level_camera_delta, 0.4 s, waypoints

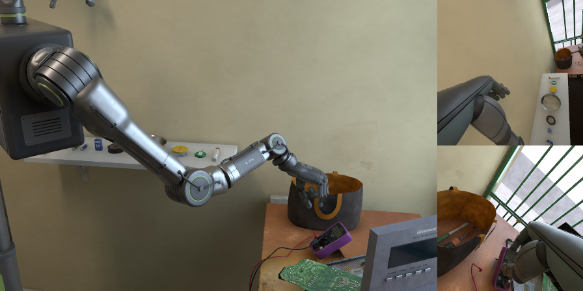R 315 730 1295, 16 98 -7, 98 -17 -9, 7, tips 18 38 148, 18 73 149, 8 52 89, -12 48 79, -25 46 71. L -509 128 1634, 0 100 0, -80 0 -60, 114, tips 18 13 147, 25 -124 148, 5 -124 149, -15 -125 145, -33 -123 122. Camera 889, 0 38 93, 100 0 0

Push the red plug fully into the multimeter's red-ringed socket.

R515493519496488504501t500500500i500501500m500500500r500500499l500500500 L500500500500500500500
